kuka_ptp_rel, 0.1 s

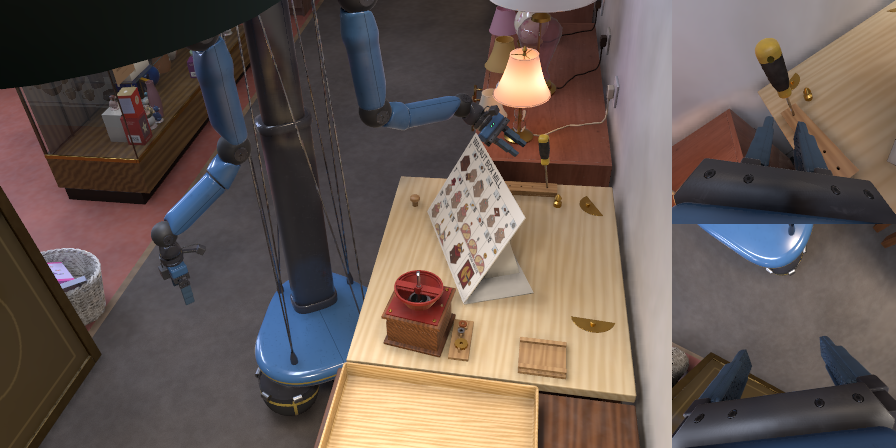R joints 78 -10 71 0 -62 0, 132 -449 726, 0 0 -100, 98 22 0, 94. L joints 97 -2 84 60 -59 67, 189 666 936, 68 54 -50, 32 -83 -46, 30. Torso joints 831. Base. Camera 1761 -362 2111, -76 20 -61, 33 94 -10

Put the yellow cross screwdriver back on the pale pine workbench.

L: PTP_REL {A1 -0.54, A2 2.37, A3 -6.12, A4 4.70, A5 0.53, A6 0.40}
